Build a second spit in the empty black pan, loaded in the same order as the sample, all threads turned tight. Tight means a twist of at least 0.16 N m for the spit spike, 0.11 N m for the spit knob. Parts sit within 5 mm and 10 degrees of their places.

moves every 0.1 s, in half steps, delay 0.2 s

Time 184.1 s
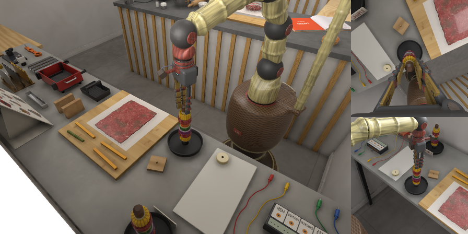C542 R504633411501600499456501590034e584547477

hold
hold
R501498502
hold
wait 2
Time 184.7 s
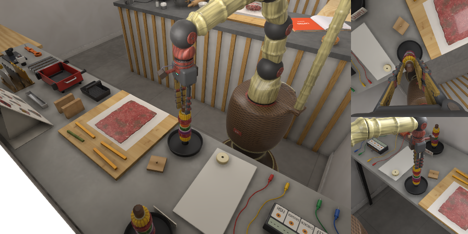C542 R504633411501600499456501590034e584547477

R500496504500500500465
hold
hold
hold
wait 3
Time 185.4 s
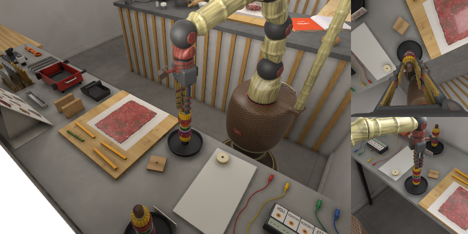C542 R504633411501600499456501590028e584547477

hold
hold
hold
R500498504500528500500
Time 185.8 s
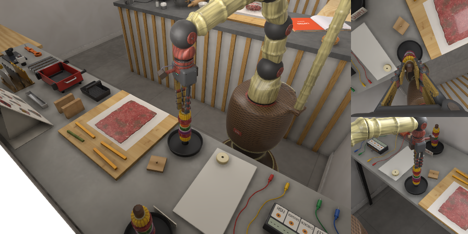C542 R504633411501600499456501590024e584547477

R500498504500574500500
R500498504502608499500
R502498503502618499500
R502498503500620500500
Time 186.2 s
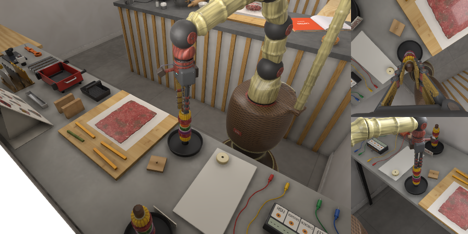C542 R504633411501600499480501598024e585547477

R502498503500620500500
R501498502501620497500
R501498502501620497500
R501498502499622498500
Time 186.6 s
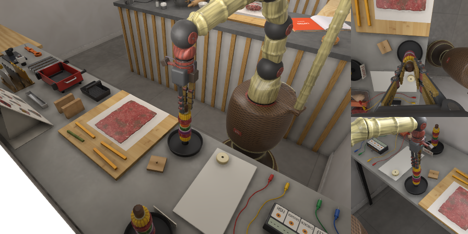C542 R504633412500600499563500577024e585547477

R501498502499622498500
R501498502499620498500
R501498502499620498500
R501498502499620498500
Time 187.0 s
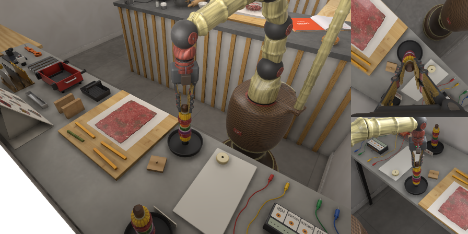C542 R504633412500600500600500498024e585547477

R500498500499620498500
R498498501497620499500
R498498501497620499500
R498498501497620499500
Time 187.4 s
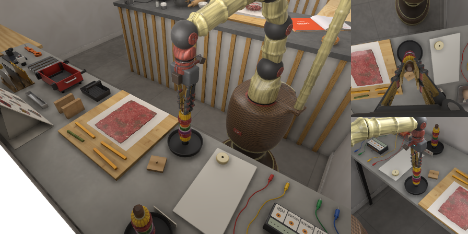C542 R505633412501600501552500415024e584547476

R498498501497622499500
R498498501497622499500
R498498501498620501500
R499498503498620501500
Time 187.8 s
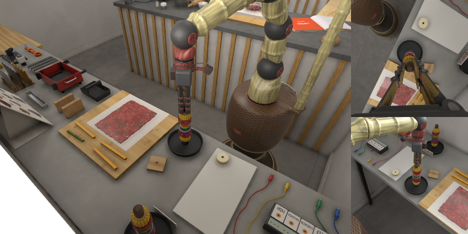C542 R505633411501600501466501406024e584547476

R498498504498620501500
R498498504498620501500
R498498504498620501500
R499498503498620501500
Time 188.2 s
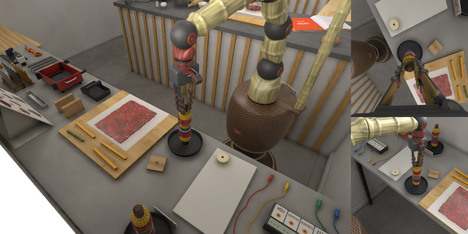C542 R505633411502600500410502457024e584547476

R499498503500622500500
R499498503500594500500
R500498504501546502500
hold
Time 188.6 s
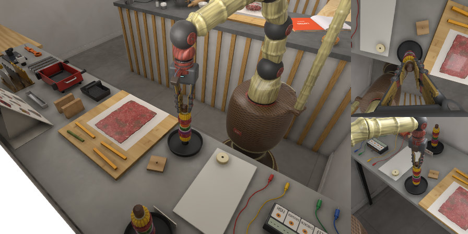C542 R504633411502600500415502552024e584547476

hold
R500498504500500500500
hold
hold
R500498504500500500510
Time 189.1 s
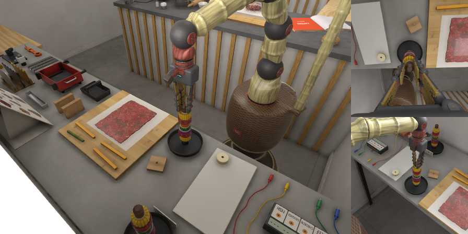C542 R504633411501600499421501562024e584547477

hold
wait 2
R499496503
hold
R501496502500476500500
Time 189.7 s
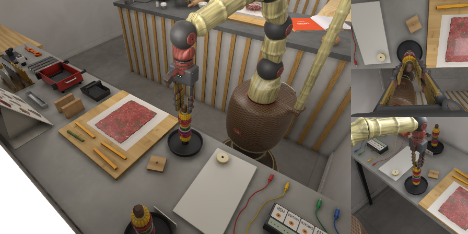C542 R504634412501600500421501562034e584547477

R501496502500434500500
R501496502498404501500
R500496504498394501500
R500496504498394501500
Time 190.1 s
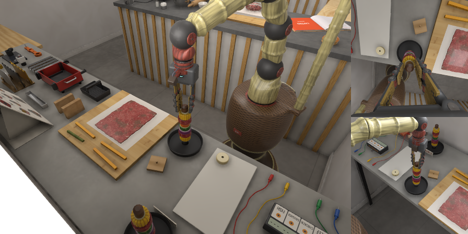C542 R504633411501600500406501534034e584547476

R500498504500394500500
R501498502501394502500
R501498502500394500500
R502496503500392500500
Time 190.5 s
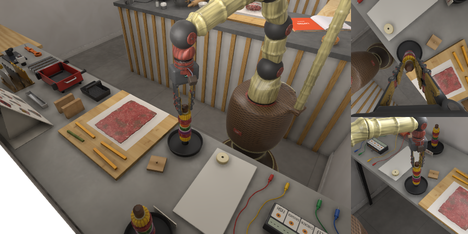C542 R504633411501600500415501448034e584547477

R500496504498392501500
R499496503498394501500
R500496504500394500500
R499498503500418500500
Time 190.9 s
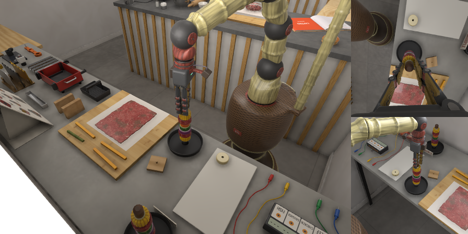C542 R504633411501600499468500405034e585547477

R499498503500460500500
hold
hold
R502496503500500500465
